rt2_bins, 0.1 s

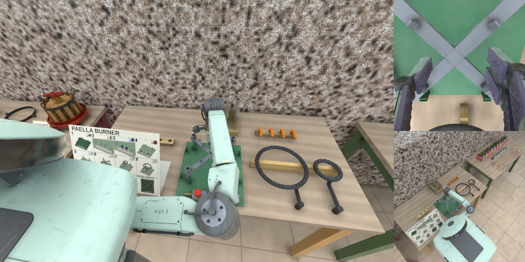R 570 -305 140, 1 -1 -100, 100 3 1, 68. Base. Camera 62 -330 785, 68 13 -72, 15 -99 -3

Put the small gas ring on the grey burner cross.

0 132 123 132 128 129 128 111 128 128 128
